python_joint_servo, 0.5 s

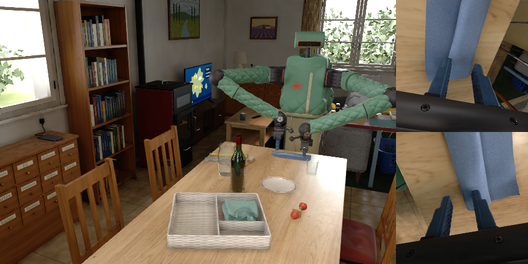R joints 96 33 -127 131 67 -62 10, 503 -83 39, 3 0 -100, 100 4 4, 30. L joints 89 37 -117 115 107 -72 -18, 537 99 47, -49 -2 -87, -87 -4 49, 30. Torso joints 694. Base. Camera 2655 321 811, -87 -40 -30, -42 91 0
right.servo_j([1.672, 0.584, -2.219, 2.291, 1.170, -1.085, 0.177])
right.gripper.move(0.030)
left.servo_j([1.550, 0.648, -2.037, 2.003, 1.871, -1.256, -0.310])
left.gripper.move(0.030)
torso.move(0.694)
base.move(0.000, 0.000, 0.000)

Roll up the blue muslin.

right.servo_j([1.673, 0.580, -2.225, 2.287, 1.167, -1.078, 0.179])
left.servo_j([1.620, 0.656, -2.121, 2.202, 1.466, -1.128, -0.001])
torso.move(0.696)
